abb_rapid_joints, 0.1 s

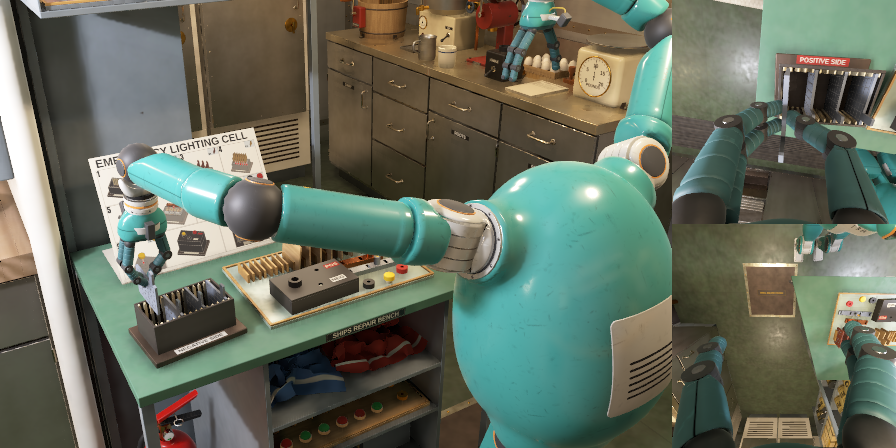R joints 156 80 -103 92 135 -115 -44, 329 -271 457, 0 0 -100, 0 100 0, 126, tips 0 -75 146, 12 74 147, -12 74 147. L joints 100 97 -98 69 -73 82 -97, 440 620 169, 9 5 -99, 5 -100 -5, 0, tips 0 9 145, 12 -7 146, -12 -7 146. Torso joints 481. Base. Camera -717 938 843, 75 -49 -45, -55 -84 -1
T_ROB_R: MoveAbsJ [155.9,79.6,-103.4,91.7,135.1,-114.7,-43.7], vmax, fine, tool0;
T_ROB_R: g_MoveTo 126.1;
T_ROB_R: Set_thumb [0.0,-74.9,145.6];
T_ROB_R: Set_index [11.5,73.6,146.7];
T_ROB_R: Set_middle [-11.5,73.6,146.7];
T_ROB_L: MoveAbsJ [100.3,97.2,-97.6,69.0,-72.8,81.9,-96.6], vmax, fine, tool0;
T_ROB_L: g_MoveTo 0.0;
T_ROB_L: Set_thumb [0.0,9.0,144.7];
T_ROB_L: Set_index [11.5,-7.3,146.1];
T_ROB_L: Set_middle [-11.5,-7.3,146.2];
Set_torso [480.7];
Set_base [0.0,0.0,0.0];

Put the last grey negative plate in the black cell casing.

T_ROB_L: MoveAbsJ [99.9,97.1,-97.7,69.4,-72.8,81.3,-96.4], vmax, fine, tool0;
T_ROB_L: g_MoveTo 0.4;
T_ROB_L: Set_thumb [0.0,-10.5,134.5];
T_ROB_L: Set_index [11.5,7.8,138.9];
T_ROB_L: Set_middle [-11.5,7.9,138.9];
